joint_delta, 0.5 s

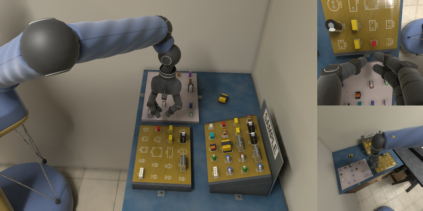R joints 6 124 -17 116 -66 29 -8, 479 -675 85, -3 5 -100, -53 84 6, 14, tips 0 -19 176, 15 17 179, -15 17 178. Torso joints 547. Base. Camera -195 -1270 928, 55 50 -67, 68 -73 0

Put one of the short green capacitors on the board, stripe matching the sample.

R329536600394543514105499t500500501i500500500m500499500 T501 B500500500
